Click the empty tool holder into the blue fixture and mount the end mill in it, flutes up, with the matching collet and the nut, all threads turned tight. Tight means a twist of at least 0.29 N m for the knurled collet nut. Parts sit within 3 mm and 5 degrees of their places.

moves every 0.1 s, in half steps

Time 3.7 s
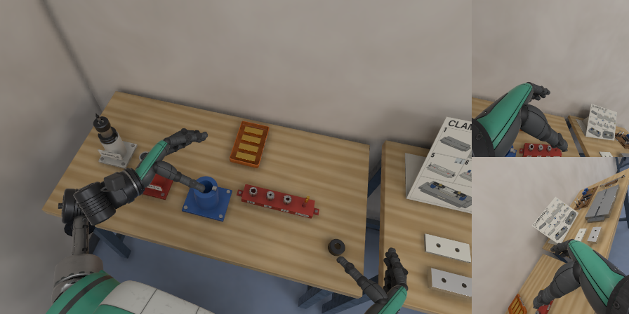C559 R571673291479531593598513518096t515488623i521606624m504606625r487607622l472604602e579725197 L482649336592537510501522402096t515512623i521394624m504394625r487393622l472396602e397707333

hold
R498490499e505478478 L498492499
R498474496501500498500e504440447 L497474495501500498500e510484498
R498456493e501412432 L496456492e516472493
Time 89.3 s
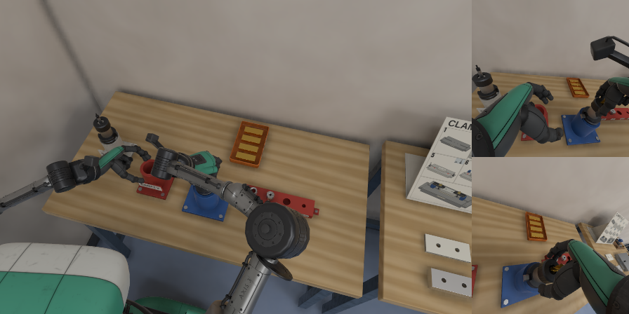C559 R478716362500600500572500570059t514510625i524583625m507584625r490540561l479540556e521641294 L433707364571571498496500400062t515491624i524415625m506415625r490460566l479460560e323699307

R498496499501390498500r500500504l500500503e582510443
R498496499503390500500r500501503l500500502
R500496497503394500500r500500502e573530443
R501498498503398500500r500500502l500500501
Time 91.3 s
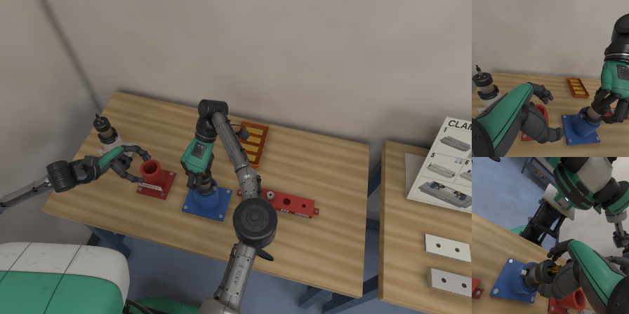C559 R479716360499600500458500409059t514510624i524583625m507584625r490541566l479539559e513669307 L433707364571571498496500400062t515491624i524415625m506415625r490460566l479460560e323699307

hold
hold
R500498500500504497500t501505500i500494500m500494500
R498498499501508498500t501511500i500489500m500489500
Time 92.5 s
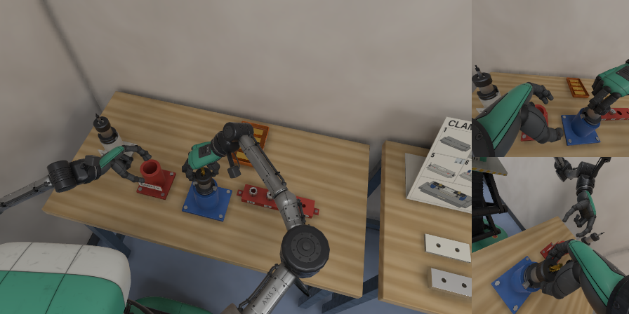C559 R478716361501600500400501500043t512517624i524575625m506575625r490541561l479539555e537668292 L433707364571571498496500400062t515491624i524415625m506415625r490460566l479460560e323699306

R496492499500608503500r500500497l500500498
R496492499500606503500l500501498e542460438
R494492501502596504500r500501497l500501498e520440452 Le502504501
R494492501502586504500e505434465
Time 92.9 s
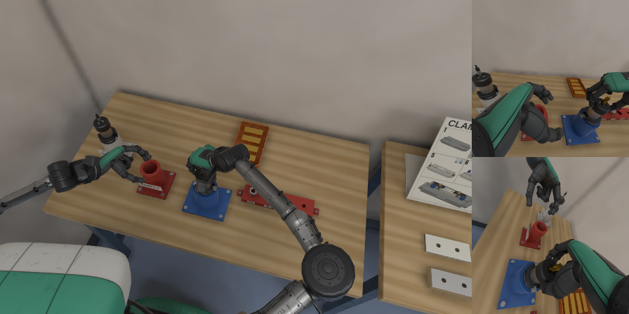C559 R478717361501600500426501568043t512516624i524574625m506574625r490541558l479540553e546659280 L433707364571571498496500400062t515491624i524415625m506415625r490460566l479460560e323699307

R493492499500582503500
R493492499500582503500t505517497i499493499r500501499l500501499
R494494501500582503500e481468508
R494494501499588502500e478488524
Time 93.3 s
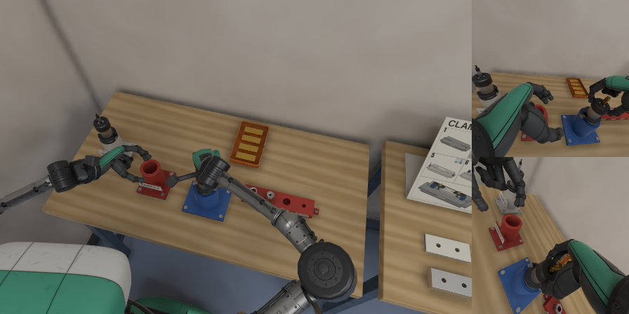C559 R479717361499600499479501598043t512516624i524574625m506574625r490542557l478541551e543649278 L433707364571571498496500400062t515491624i524415625m506415625r490460566l479460560e324700307

R494494501499598502500r499501499l500501499
R493496502500608500500
R493496502498610499500e423468561
R494496501497610500500
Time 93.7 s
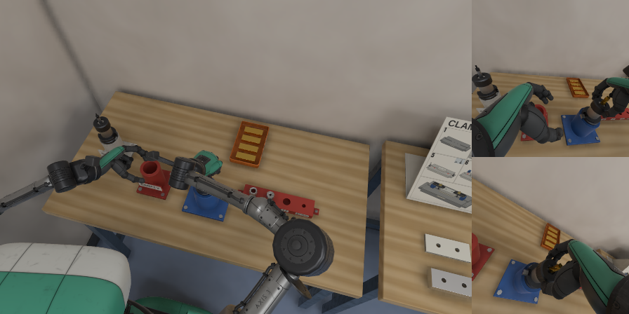C559 R479716362499600500554501584043t512516624i524574625m506575625r489543556l478542551e533645288 L433707364571571498496500400062t515491624i524415625m506415625r490460566l479460560e324699307

R496498502499612502500e410486561
R496498502497612500500
R497498500497612500500t507517498e413500548
R497498500497610500500
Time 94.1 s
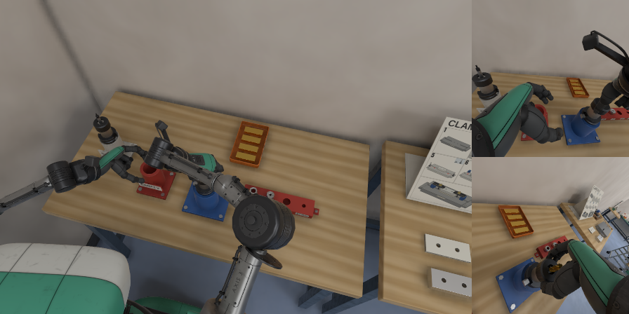C559 R480716361500600500598500518043t513517624i524575625m506575625r489543556l478542551e515644299 L433707364571571498497500400062t515491624i524415625m506415625r490460566l479460560e324700307

R497498500497610500500
R498500499498612503500e447538534
R501500498499612502500t503516497i499491498
R500500500499588502500e465526518
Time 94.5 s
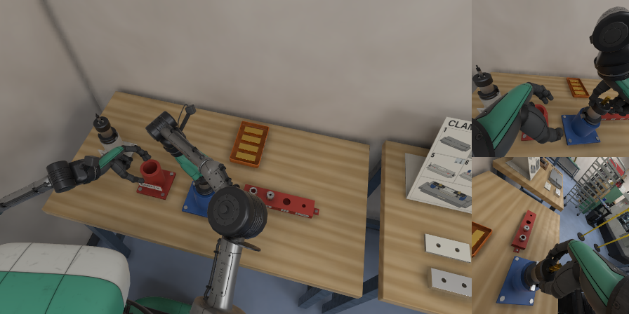C559 R480716361501600500582500443043t515517625i524575625m506574625r489543556l478542551e503651306 L433707364571571498497500400062t515491624i524415625m506415625r490460566l479460560e323700307

R500500500499544502500
hold
hold
hold
R500500500500498500500t501508499i499496500m500496499
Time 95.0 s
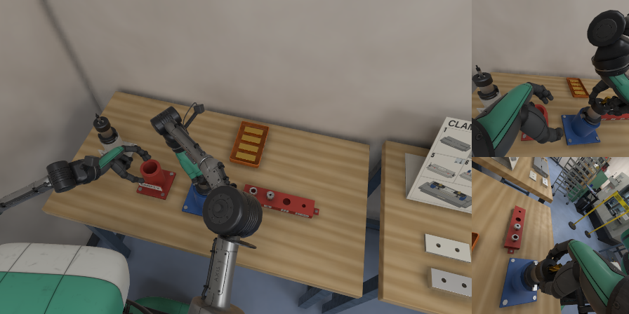C559 R479716361500600500575500434043t515516624i524575625m506574625r489543556l478542551e501652307 L433707364571571498497500400062t515491624i524415625m506415625r490460566l479460560e323699306

R500502500500490500500t499500500i500499500m500499500
R499502502502454501500t500499500i500501500m500501500
R498500503503418500500t500499500i500502500m500502500e527464478
R498498503503400500500t500498500i500502500m500502500
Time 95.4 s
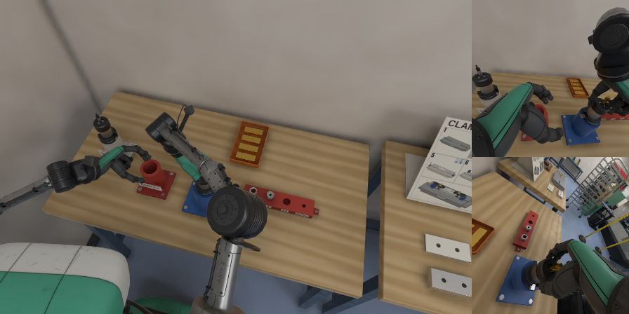C559 R480716361500600500592500461047t515515625i524577625m506577625r489543556l478542551e504649305 L433707364571571498496500400062t515491624i524415625m506415625r490460566l479460560e323699306

R498496503501396498500t500497500i500502500m500502500
R498496503501396498500t500495500i500506500m500507500r500500503l501498503e552466464
R497498500501396498500i500505500m501507500r500499504l500499503
R497498500503398500500t500498500m501505500r500498507l501497504e567480454
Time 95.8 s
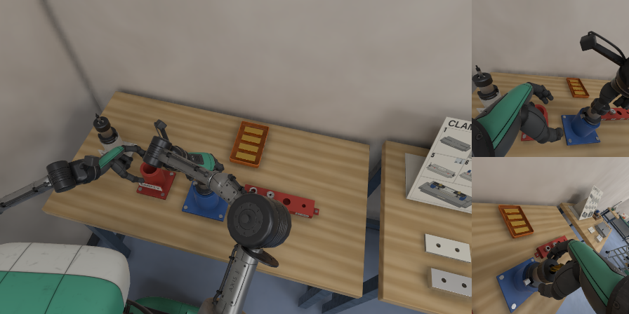C559 R479716362500600499593500537058t515510625i524583625m506583625r490542559l478541553e515642298 L433707364571571498496500400062t515491624i524415625m506415625r490460566l479460560e323699307

R497496500503398500500m500501500l501499505
R498496499503398500500m500499500r500501503e577500446
R500498497503398500500r500500502l500500503
R500498497503398500500r500500502
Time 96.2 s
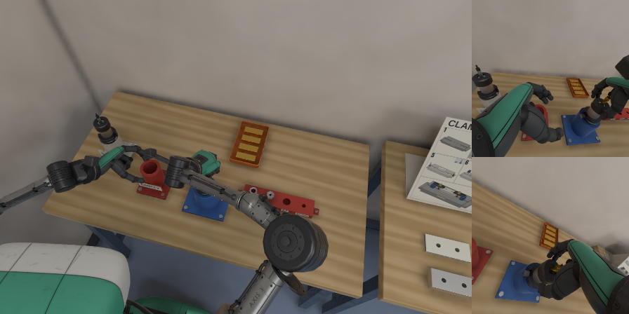C559 R478716362500600500541500591059t515510625i524583625m506584625r490541564l479539558e531642287 L433707364571571498496500400062t515491624i524415625m506415625r490460566l479460560e323700307

R501498498503400500500e564532452
R503498500503406500500r500499501l501500501
R503498500503412500500
R503500500500416500500
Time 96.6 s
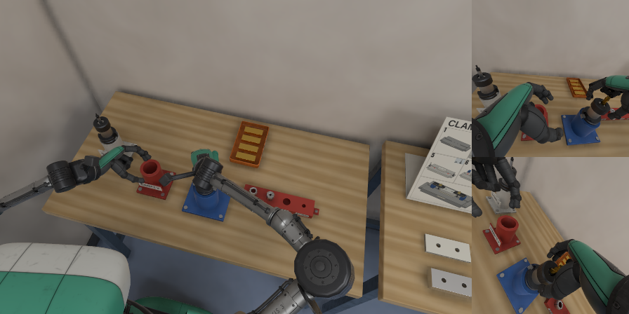C559 R477716361501600500471500596059t515510625i524583625m506584625r490540566l479539559e543649278 L433707364571571498496500400062t515491624i524415625m506415625r490460566l479460560e323700307

R504500501500418500500
R503500502502418501500e521578509 Le500500500
R504500501500412500500e510594523
R507504498498406499500
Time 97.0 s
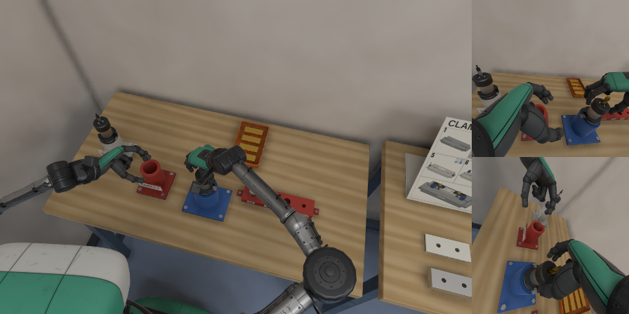C559 R478716361501600501420501560059t515510625i524583625m506584625r490540566l479539559e547664280 L433707364571571498497500400062t515491624i524415625m506415625r490460566l479460560e323700307

R502504497497400500500
R500502497499398502500
R500502497500396500500
R501502496498396499500e427508569
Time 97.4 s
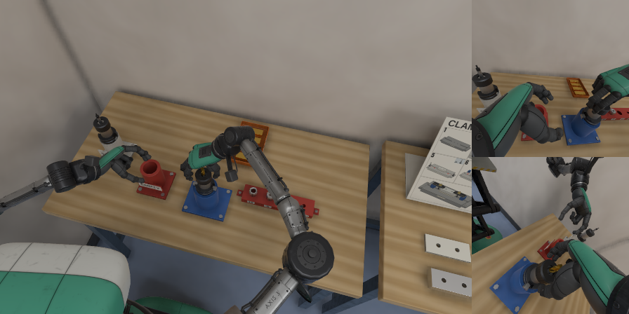C559 R478716360500600501401500489059t515510625i524583625m506584625r490540566l479539559e538672292 L433707364571571498497500400062t515491624i524415625m506415625r490460566l479460560e324700307

R501502496498396499500
R500500497500404497500e414488562
R498502499500440497500
R500498500498478499500
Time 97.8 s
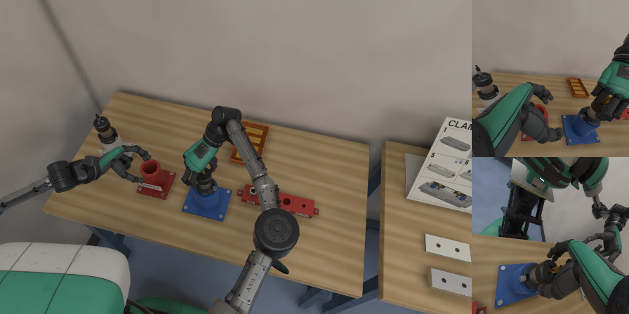C559 R478716360499600501427500432059t515510625i524583625m506584625r490540566l479539559e523671303 L433708364571571498497500400062t515491624i524415625m506415625r490460566l479460560e324700307

R501500498498496499500
hold
Rt500503500i500497500m500497500
R500498500498504499500t500505500i500495500m500495500
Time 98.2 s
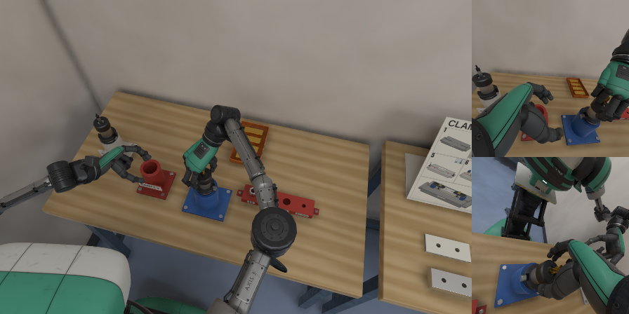C559 R479716360499600500428500431058t515510625i524583625m506583625r490540566l479539559e522671303 L433707364571571498496500400062t515491624i524415625m506415625r490460566l479460560e324700307

R500498500498506499500i500495500m500495500
R501498498500506500500t500499500i500495500m500495500
R500498497500512500500i500495500m500495500
R498498499500546500500i500495500m500495500
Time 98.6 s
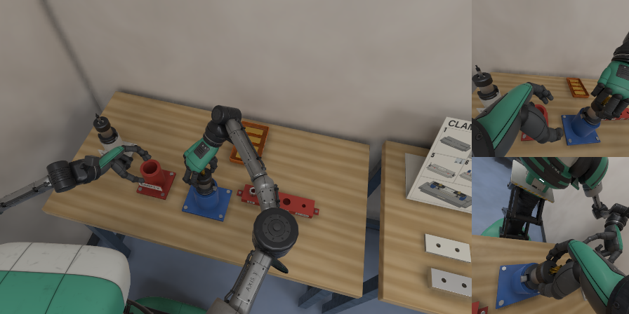C559 R479716360500600500424500435050t515511625i524576625m506576625r490540566l479539559e524671302 L433707364571571498496500400062t515491624i524415625m506415625r490460566l479460560e323700307

R499498502500582500500i500495500m500495500e569496453
R502498501500598503500i500495500m500495500
R502496501500602503500t500502500i500499500m500499500e574488433
R500496503500604503500t501515499i499495499m500493498r500500499l500500499
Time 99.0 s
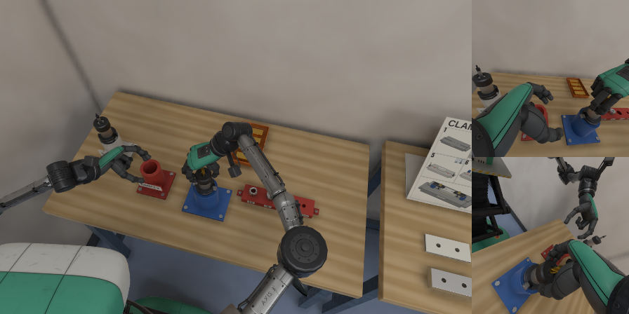C559 R478716360501600500401501486047t515511625i524572626m507574626r490540566l479539559e538670291 L433707364571571498496500400062t515491624i524415625m506415625r490460566l479460560e323700306

R501498506500604503500t502528495i498488497m499487495r500500497l500500497
R501498506500600503500t503535491i498483495m499482493e538462443
R500496503502594504500r500500497l501500497
R500496503502578504500t502535490i498480495m499479493r500500497
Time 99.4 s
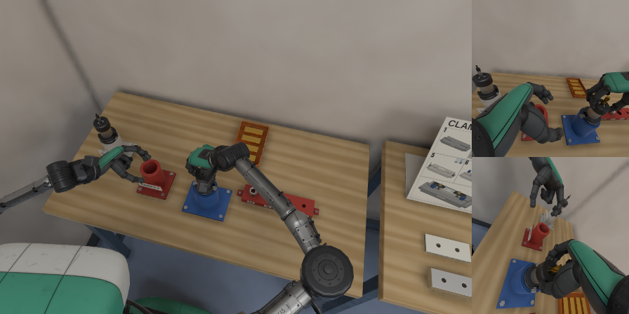C559 R478716361501600500423501564042t516516624i524571625m506573625r490540563l479539556e547663280 L433707364571571498496500400062t515491624i524415625m506415625r490460566l479460560e323699306

R499496502500562503500l501501498
R499496502500554503500r500500497l500501498
R499496502500552503500e491468498
R500498500499552502500t503536489r500501497l500500498
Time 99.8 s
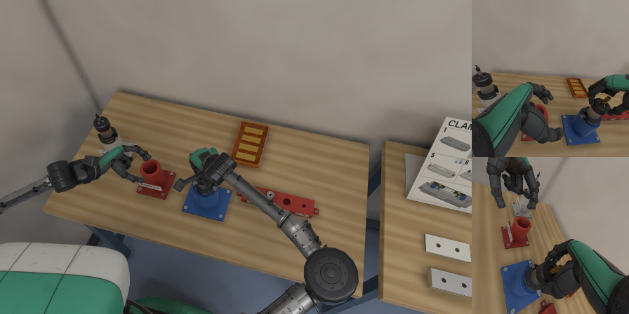C559 R478716361500600500457500590041t515515625i525570626m506572626r490540559l479540554e546657278 L433707364571571498496500400062t515491624i524415625m506415625r490460566l479460560e324700307

R500498500500552500500
R500498500500552500500t503533491i497483495m500481493r500501498l500501498
R500498500499552502500t502527494i498486496m500484495r500501498
R498498499499552502500t502526495i498487497m500485495r500501499
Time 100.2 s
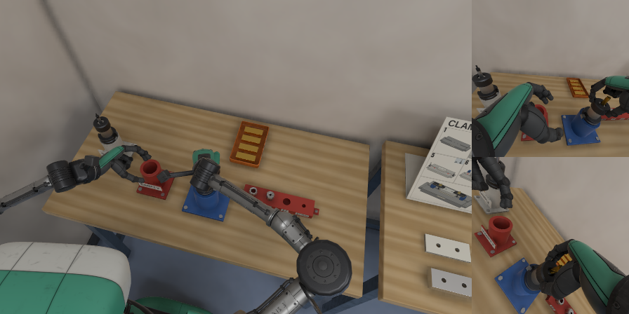C559 R478716362500600500489500599041t514515624i524570626m507573626r490541557l478541552e543653281 L433707364571571498496500400062t515491624i524415625m506415625r490460566l479460560e324700307

R500498497499550502500t503530493i498485496m499483494r500502499l500501499
R500500497499550502500t504533491i497483495m499481493
R500500497497552500500t505536490i497481494m499479492e466482529
R500500497497552500500
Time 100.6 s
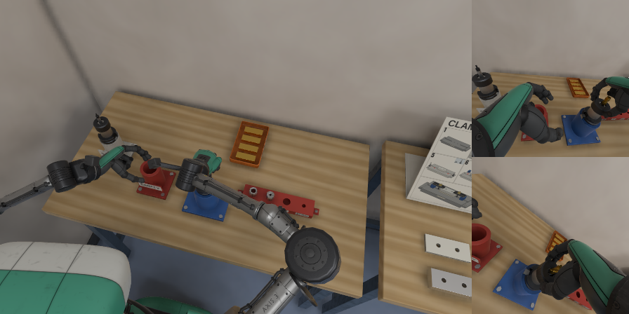C559 R478716362500600501531500595041t513515624i524570626m507573626r490543556l478542551e537650286 L433708364571571498496500400062t515491624i524415625m506415625r490460566l479460560e324700307

R498500496497552500500t505536490
R498500496497552500500
R498500496497552500500e458490530
R497502495497552500500
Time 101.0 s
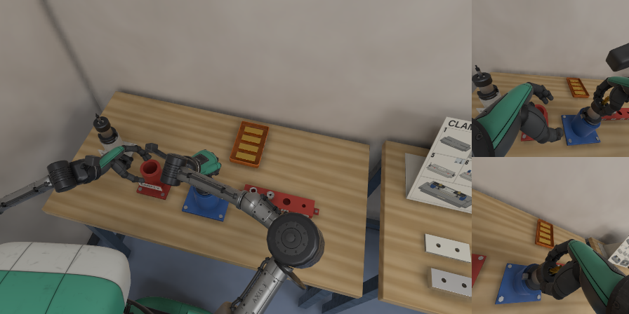C559 R479716363500600501564499576041t513515624i524570626m507573626r490543556l478542551e529648292 L433708364571571498496500400062t515491624i524415625m506415625r490460566l479460560e324700307

R497502495497552500500
R497502495496552502500t507536489
R498502493498552503500e462502526
R497502495498552503500
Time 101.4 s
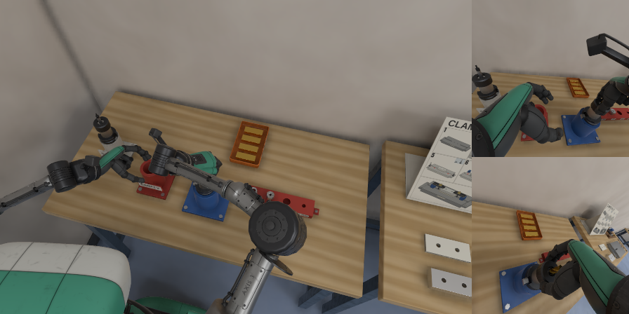C559 R479716363500600501586499551041t514515624i524570626m507573626r490543556l478542551e521648298 L433707364571571498496500400062t515491624i524415625m506415625r490460566l479460560e324700307

R495502493496552502500
R495502493496552502500
R495504493498552503500e462502518
R495504493498552503500e458492515
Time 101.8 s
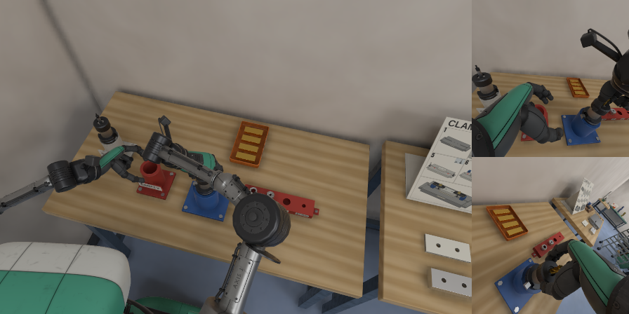C559 R480716362501600501599499515041t513516624i524570626m508573626r490543556l478542551e514649302 L433708364571571498497500400062t515491624i524415625m506415625r490460566l479460560e324700307

R495504493498552503500t508536490e463500514
R495504493496552505500e470510515
R496504492496552505500t511536490e476520517
R495504491496542505500e483516512
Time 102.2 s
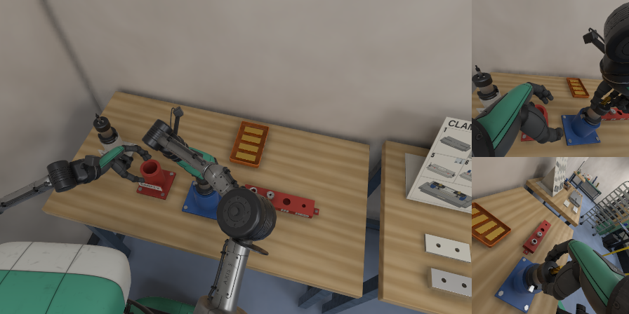C559 R480716363501600501597499474041t509516624i525569625m509574626r490543556l478542551e507650305 L433707364571571498497500400062t515491624i524415625m506415625r490460566l479460560e324699307

R500498497500500500500t515536490m496477492
Rt517536490i496483495
R498498496
hold
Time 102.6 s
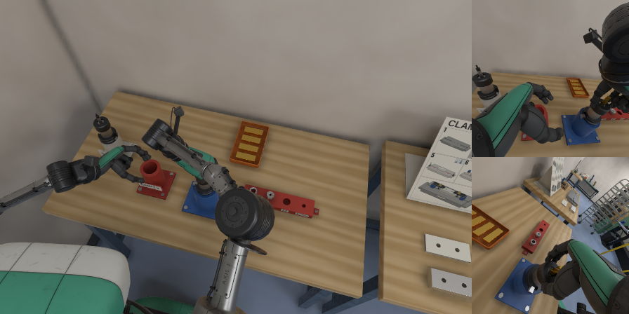C559 R480715363503600502597498476041t510515624i524569625m506573626r490543556l478542551e507650305 L433707364571571498497500400062t515491624i524415625m506415625r490460566l479460560e323700307

Rt516537489m499478492
Rt515536490m499479492
Rt508518498i499492498m499490497
R498496496t499500500i500501500m499500500
Rt499499500m500501500
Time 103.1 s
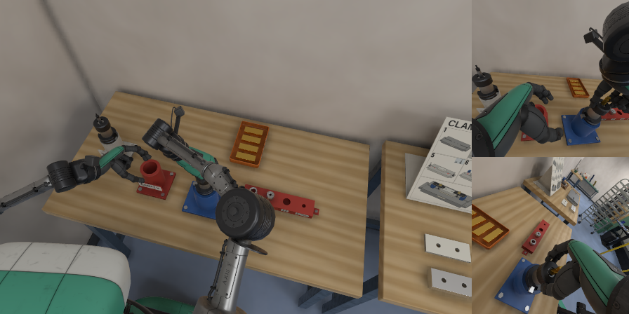C559 R481715362502600502597498475044t510513624i524570625m506574626r490543556l478542551e507650305 L433708364571571498496500400062t515491624i524415625m506415625r490460566l479460560e323700307

Rt500499500i500502500m500501500
Rt500499500i500502500m500502500
R498500499t500498500i500503500m500503500
Rt502495500i499511500m500508500r500499502l500499501
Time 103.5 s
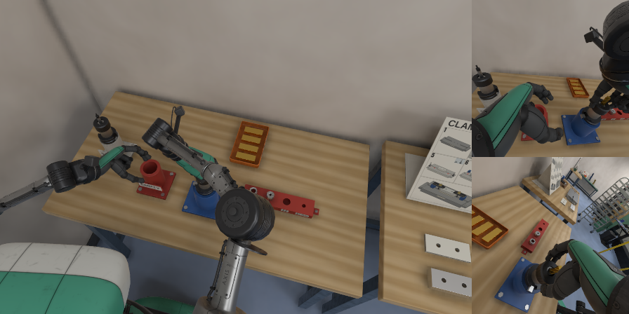C559 R480715362502600501597499474050t510511624i524574625m506578626r490543556l478542551e507650305 L433707364571571498496500400062t515491624i524415625m506415625r490460566l479460560e323700307

Rt503492500i499515500m500511499r500498506l501498505
Rt503494500m500509499r500499505l500499504
Rt503497500r500499503l501499505
R500488500r500500502l501499504
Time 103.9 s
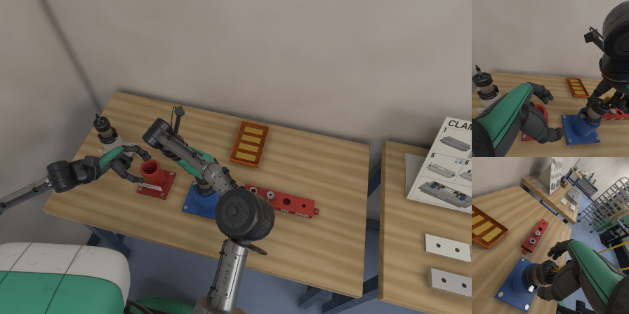C559 R480715362502600501597499474068t514505624i524588625m506588625r490541561l479540556e507650305 L433707364571571498496500400062t515491624i524415625m506415625r490460566l479460560e323700307

R500470500t501500500r500500502l501499504
R501452498r500500502l500500502
R501438498t500501500r500500502l500500501e491462485
R505434497503496500500r500500502e496450476
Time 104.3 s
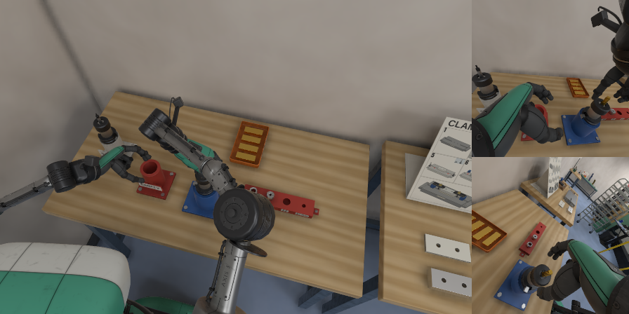C559 R480704362501600502597499474068t515505624i524588625m506588625r490541564l479539559e507645303 L433707364571571498496500400062t515491624i524415625m506415625r490460566l479460560e323700307

R515436491507490501500e517454470
R527454486513482503500r500499501e549470465
R535474482519476502500r500499501e571482457
R542488480522474502500
